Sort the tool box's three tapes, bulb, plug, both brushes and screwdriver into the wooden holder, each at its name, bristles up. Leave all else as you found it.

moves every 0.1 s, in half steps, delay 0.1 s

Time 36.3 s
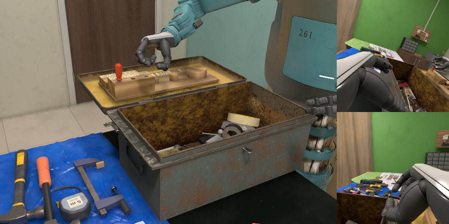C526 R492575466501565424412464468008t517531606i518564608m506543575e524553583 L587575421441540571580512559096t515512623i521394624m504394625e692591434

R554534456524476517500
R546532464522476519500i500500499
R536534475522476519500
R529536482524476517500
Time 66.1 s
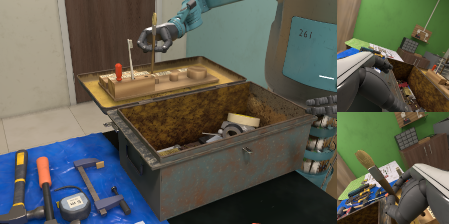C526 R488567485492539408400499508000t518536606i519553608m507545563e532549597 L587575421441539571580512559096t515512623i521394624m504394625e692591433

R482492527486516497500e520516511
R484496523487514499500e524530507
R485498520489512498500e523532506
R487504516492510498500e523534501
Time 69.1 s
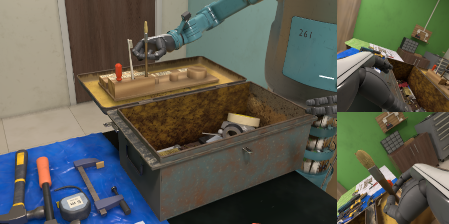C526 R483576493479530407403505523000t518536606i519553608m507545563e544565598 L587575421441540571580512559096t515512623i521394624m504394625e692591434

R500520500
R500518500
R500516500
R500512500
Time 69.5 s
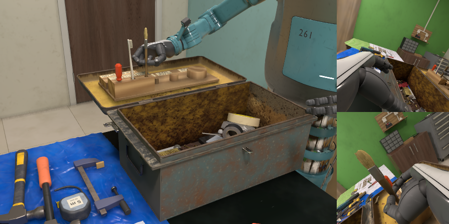C526 R483581492479530407403505523000t518536606i519553608m507545563e547568597 L587575421441540571580512559096t515512623i521394624m504394625e692591434

R500510500
hold
hold
hold
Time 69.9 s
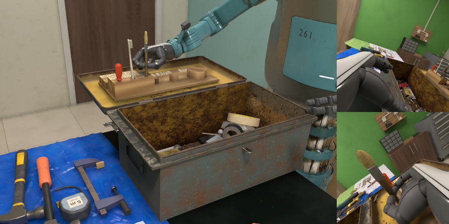C526 R483583492479530407403505523000t518536606i519553608m507545563e548569596 L587575421441540571580512559096t515512623i521394624m504394625e692591434

Rt500503499i500497498
Rt499500500i500499500
Rt500499500i500501500
Rt500498500i500502500
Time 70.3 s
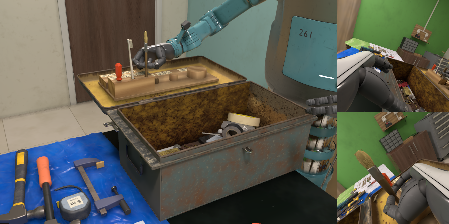C526 R483583492479530407403505523000t517535606i519554608m507545563e548569597 L587575421441540571580512559096t515512623i521394624m504394625e692591434

Rt501498500i500502500
Rt501497501i500503500
Rt500494500i499508500m500499504
Rt500496500m500499506
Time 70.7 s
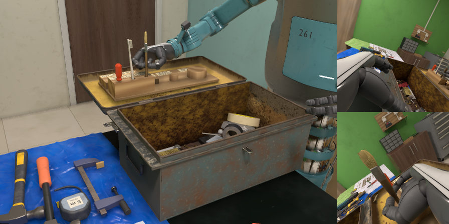C526 R483583492479530407403505523004t518532607i519557608m507545563e548569597 L587575421441539571580512559096t515512623i521394624m504394625e692591434

Rt500499500m500500506
Ri499502500m500500506
Rm500500505
Rm500499504
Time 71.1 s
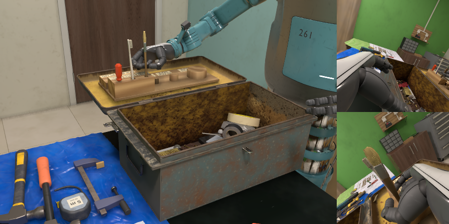C526 R483583492479530407403505523009t518530607i518564608m507544571e548569597 L587575421441539571580512559096t515512623i521394624m504394625e692591434

Rt499500500
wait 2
R511498519
R524494539499502498500
R537488554496504501500
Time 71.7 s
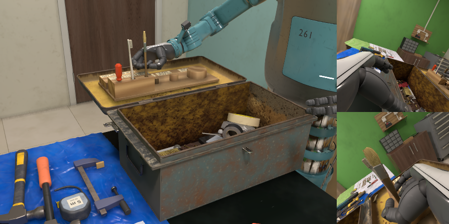C526 R483583494479530407403505523009t517530607i518564608m507543574e549569598 L587575421441539571580512559096t515512623i521394624m504394625e692591434

R541488557492506503500e581508537
R526492538
R507496514
R500500500498500501500
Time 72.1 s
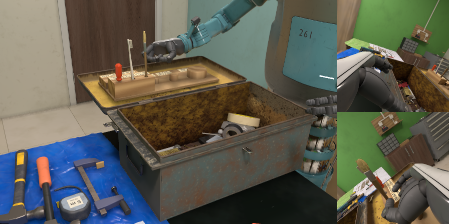C526 R491581504476526407404505526009t517530607i518564608m507543574e561568605 L587575421441539571580512559096t515512623i521394624m504394625e692591434

hold
hold
hold
Rt501497504i499504506m499500505
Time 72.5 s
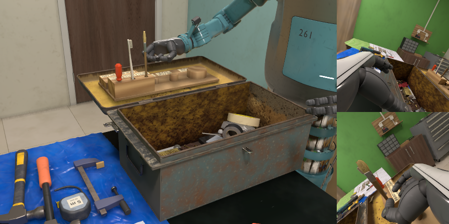C526 R491580505476526406404504526009t517530607i518564608m507543574e562569605 L587575421441539571580512559096t515512623i521394624m504394625e692591434

Rt501486514i498517515m499502520
Rt502470517i500530516m497522542
Rt500467512i502533508m497555544
Rt498473503i505520502m499553528
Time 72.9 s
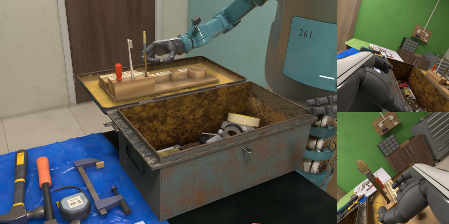C526 R491581504476526406404504526048t519509623i516589625m504554608e562569605 L587575421441539571580512559096t515512623i521394624m504394625e692591434

Rt496486498i504509499m501538508
Rt497494498i503504499m501518500
hold
hold
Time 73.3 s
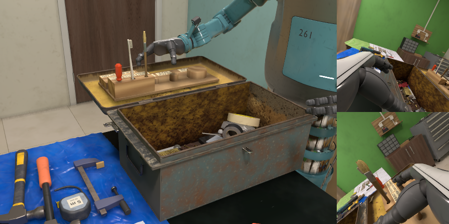C526 R491581504476526406404504526096t515489623i521602625m504604625e562569605 L587575421441539571580512559096t515512623i521394624m504394625e692591434

R511498502499500503500t500508501i500499500m500496500
R522496507500498507500t500514501i500493500m500490500
R531494510500496510500t500516501i500491500m500488500
R535496505501494512500t500514500i500492499m500488500
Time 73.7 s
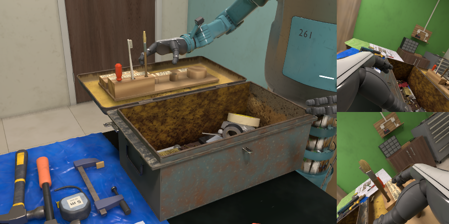C526 R494580505476525406403501525084t515499624i521597626m504599625e565569606 L587575421441539571580512559096t515512623i521394624m504394625e692591434

R531500481507488517500t500514500i500491499m500488500
R527504458514480520500t500514500i500489500m500488500
R520506445518476519500t500513500i500488500m500488500
R519506443519474521500t500510500i500488500m500488500e437484490
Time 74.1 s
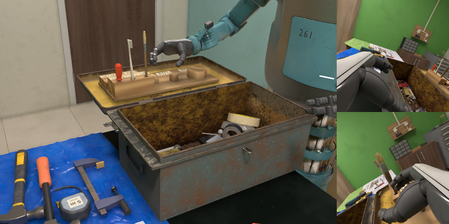C526 R501580500483529406402488514053t515516624i521584625m504583625e568571605 L587575421441540571580512559096t515512623i521394624m504394625e692591434

R518506442519474521500t500502500i500488500m500488500
R520506440518474519500t500501500i500495500m500495500
R518506442520474518500t500502500i500495500m500496500
R519506443520476518500
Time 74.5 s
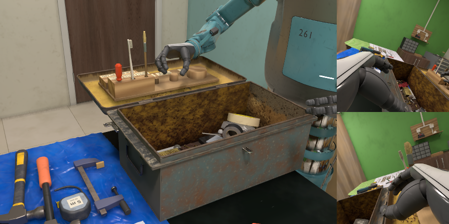C526 R505582487496540409404473493036t515521624i521572626m504572625e555569602 L587575421441540571580512559096t515512623i521394624m504394625e692591434

R519506443519476521500i500497500
R518506442519474521500t501510498i500492498m500495499
R518506442521474520500t500502500i500498500m500499500
R519506443520476518500t500499500i500502500
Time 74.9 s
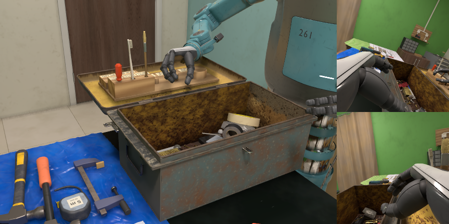C526 R509584474505553416413461471024t515528623i521566625m504568625e541566595 L587575421441540571580512559096t515512623i521394624m504394625e692591434

R521506442518476519500
R521506439518474519500m500501500
R521504439519474521500
R520504440521474520500
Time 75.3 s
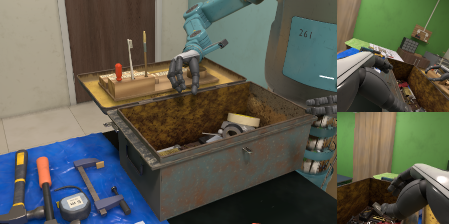C526 R513586464510564424424456452030t515525624i521569625m504569625e530563584 L587575421441540571580512559096t515512623i521394624m504394625e692591434

R521506439520474518500
R521506439518476519500e456472433
R523506441519476521500e461470429
R521504442519474521500
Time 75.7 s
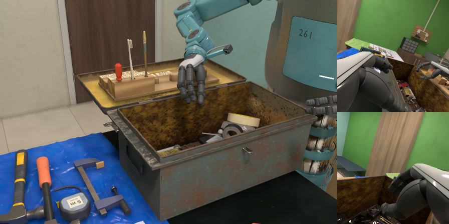C526 R518588449512578438444454431030t515524624i521569625m504569625e521559570 L587575421441540571580512559096t515512623i521394624m504394625e692591434

R523508441520474518500
R525514444521478517500
R532526454526482516500
R540538466529484514500
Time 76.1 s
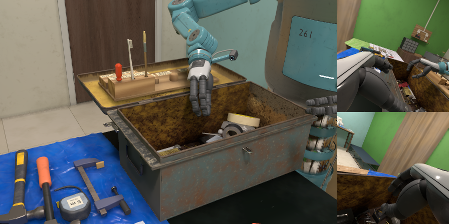C526 R523591438511588454463460416030t515525624i521569625m504569625e514552554 L587575421441540571580512559096t515512623i521394624m504394625e692591434

R542550483530490509500
R542558498529496504500e502498450
R539560507527500504500e506506459
R537556511524502500500e509512467
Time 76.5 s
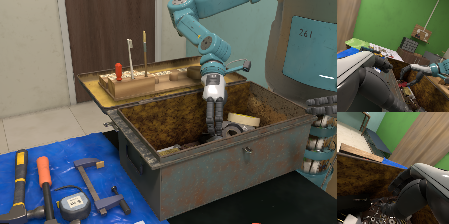C526 R532603435508596475471478407030t515525624i521569625m504569625e513550541 L587575421441540571580512559096t515512623i521394624m504394625e692591434

R532550512522504500500e510514472
R528542510517504500500
R522534507514502500500
R516524506510502500500
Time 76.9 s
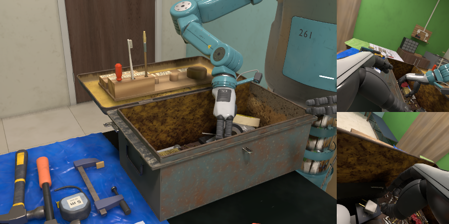C526 R539613438508599489469492405030t515524624i521569625m504569625e515553534 L587575421441540571580512559096t515512623i521394624m504394625e692591434

R508514504507500500500
R504506502
R500502500
hold
